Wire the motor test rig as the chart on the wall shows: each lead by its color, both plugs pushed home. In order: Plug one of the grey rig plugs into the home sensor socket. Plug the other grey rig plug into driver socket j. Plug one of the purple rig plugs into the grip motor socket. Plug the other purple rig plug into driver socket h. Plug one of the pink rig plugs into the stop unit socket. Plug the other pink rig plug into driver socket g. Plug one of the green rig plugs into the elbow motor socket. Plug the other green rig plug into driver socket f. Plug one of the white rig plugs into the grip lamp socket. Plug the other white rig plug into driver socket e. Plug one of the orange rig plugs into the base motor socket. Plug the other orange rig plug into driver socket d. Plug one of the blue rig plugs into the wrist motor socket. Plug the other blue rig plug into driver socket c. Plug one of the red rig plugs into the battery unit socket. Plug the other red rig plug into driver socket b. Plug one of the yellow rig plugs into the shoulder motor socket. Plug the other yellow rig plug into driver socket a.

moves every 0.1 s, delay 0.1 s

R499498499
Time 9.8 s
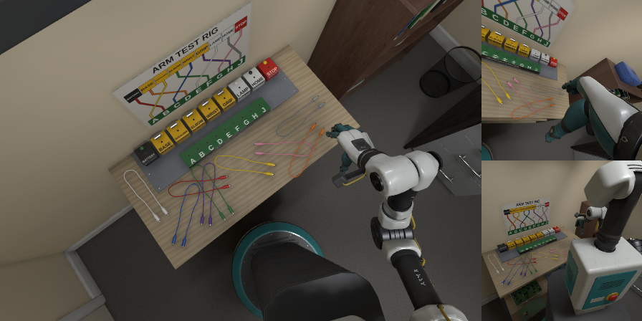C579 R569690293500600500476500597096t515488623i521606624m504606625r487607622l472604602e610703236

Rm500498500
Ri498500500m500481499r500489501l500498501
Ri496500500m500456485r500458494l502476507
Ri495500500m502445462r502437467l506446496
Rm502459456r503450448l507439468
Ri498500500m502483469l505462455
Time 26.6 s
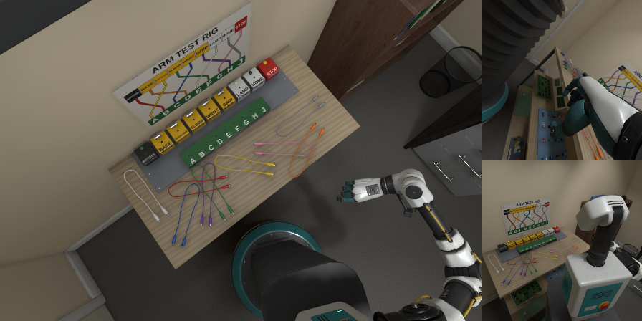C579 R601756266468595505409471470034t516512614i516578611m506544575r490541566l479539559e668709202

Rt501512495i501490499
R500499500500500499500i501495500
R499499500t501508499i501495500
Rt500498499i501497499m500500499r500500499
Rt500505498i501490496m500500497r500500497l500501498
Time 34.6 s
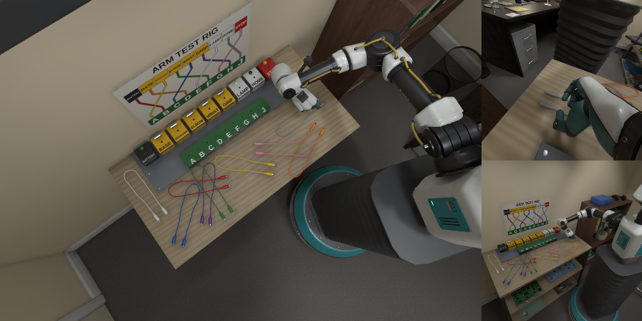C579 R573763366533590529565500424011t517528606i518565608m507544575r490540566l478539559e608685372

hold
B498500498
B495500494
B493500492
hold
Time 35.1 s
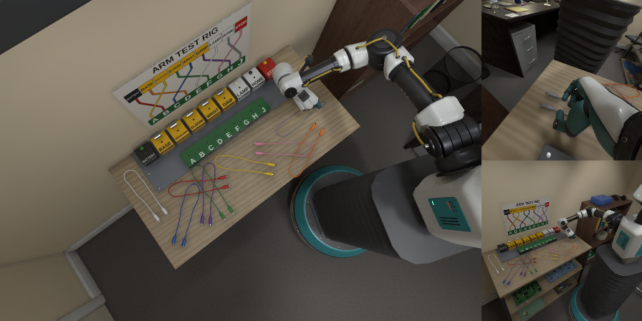C579 R575763367534590528564500423011t517528606i518565608m507544575r490540566l478539559e611685373

hold
hold
hold
R498495498
R497492497
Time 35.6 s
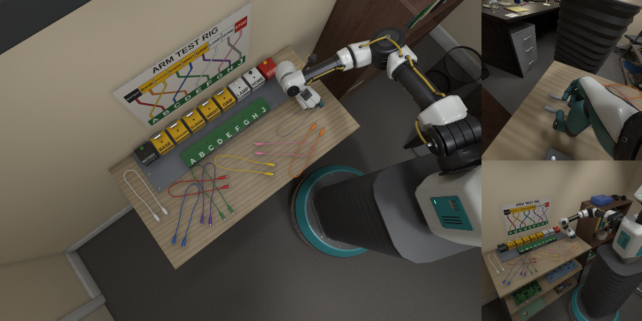C579 R576763368534590528564500423011t517528606i518565608m507544575r490540566l478539559e612685373

R498495498500499500500
R500500499
R501503500
hold
hold
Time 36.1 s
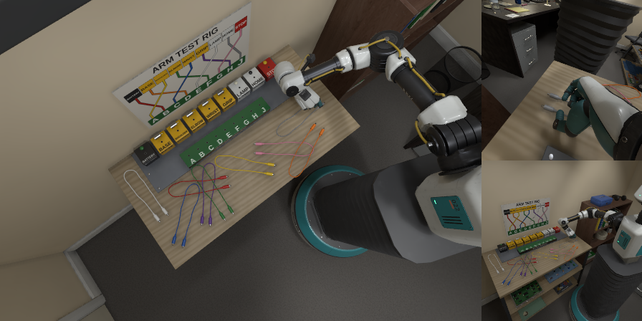C579 R575763368534590528565500424011t517528606i518565608m507544575r490540566l478539559e612688372

hold
hold
hold
R502498500
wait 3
R508508507499500501500
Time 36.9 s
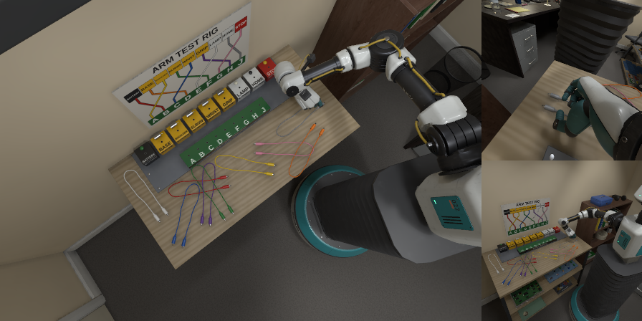C579 R575763368534590529565500424011t517528606i518565608m507544575r490540566l478539559e612688372

R515518514499501501500
R514523513
R508522507
R503520501
R501518499
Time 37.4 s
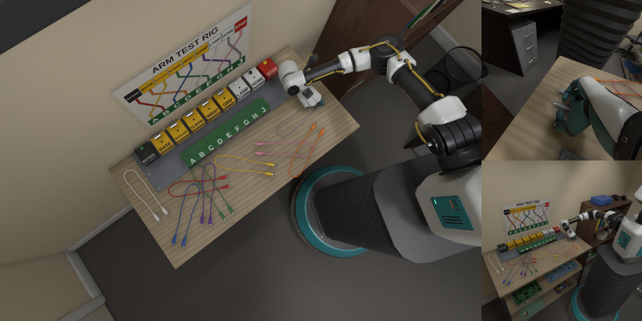C579 R580773373533590527564499423011t517528606i518565608m507544575r490540566l478539559e616696370

R500512498
Rt500504501i500496501
hold
hold
Rt498503501i500496501
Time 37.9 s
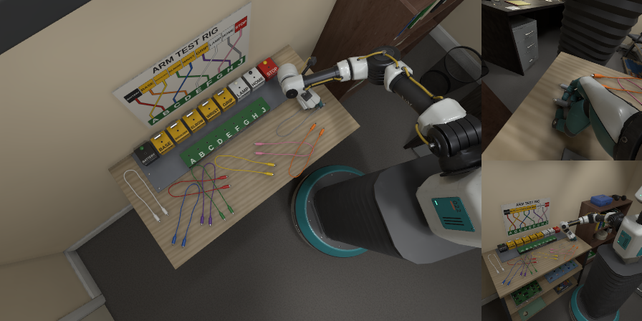C579 R580775372533590528564500423008t519531606i518563607m507543574r490540566l478539559e616700368

hold
Rt498503501i500496501
Rt498500500i499500500
Rt498504498i500496498m500500497r500500498l501500498
Rt499508497i501493497r500500497
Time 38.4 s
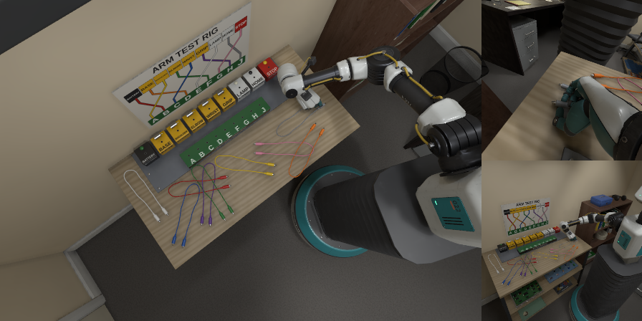C579 R579775373533590528564500423005t519532605i518561606m507543574r490540566l478539559e616700368

Rt499508497i501493498m500500497l501500497
R502503498t499508498i501493499m500500497r500500497
R502495498m500500497r500500497l500500498
R502486499t499508498m500500497l500500498
R502477499500500500500t500509496i502492497m500500497r500500497l500500498
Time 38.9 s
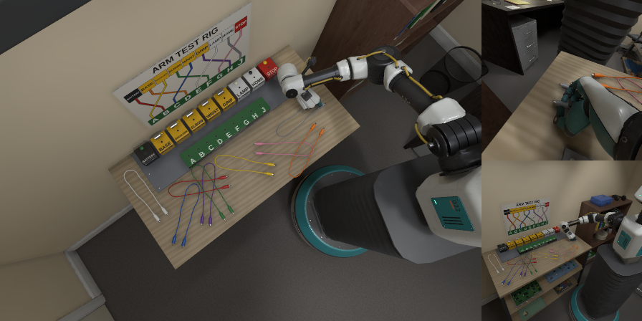C579 R580775373533590527564500423001t519535605i519558606m507544569r490540561l479539555e616697370

R501472499t500508497m500500497l500501498
R501473499i501493497m500500497r500501497l500501498
R501478498t501508496i500492496m500500497l500501498
R501486498t501505498i500495498m500501498r499501498l500501498
Rt501503499i500497499m500501498
